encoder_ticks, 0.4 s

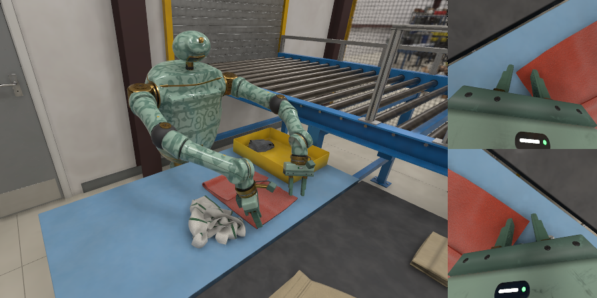R joints 91 14 -93 45 -106 69 -38, 700 -109 36, 25 27 -93, 75 -67 1, 37. L joints 92 18 -96 54 -110 69 -23, 686 123 37, 26 -21 -94, -64 -77 0, 37. Torso joints 263. Base. Camera 1138 -631 655, -69 56 -46, 62 78 3
3078,2205,992,2557,846,2831,1614,37,3095,2257,961,2667,799,2835,1790,37,263,0,0,2048

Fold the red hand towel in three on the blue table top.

3043,2161,1004,2457,866,2809,1555,37,3059,2231,965,2605,808,2805,1761,37,263,0,0,2048
